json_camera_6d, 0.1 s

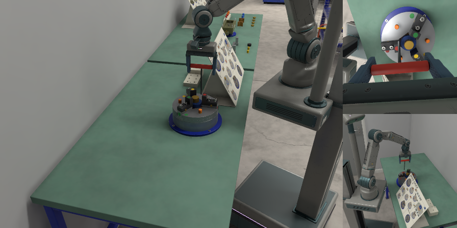R 125 -181 1295, 4 83 56, -95 -14 28, 95. Base. Camera 1679, -4 -84 -55
{"arm": {"position": [0.125, -0.181, 1.295], "rotation": [-0.305, 0.544, -0.781, -0.951, -0.138, 0.275], "gripper": 0.095}, "base": [0.000, 0.000, 0.000]}

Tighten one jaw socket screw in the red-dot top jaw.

{"arm": {"position": [0.136, -0.183, 1.300], "rotation": [0.151, 0.550, -0.821, -0.988, 0.114, -0.106], "gripper": 0.085}, "base": [0.000, 0.000, 0.000]}
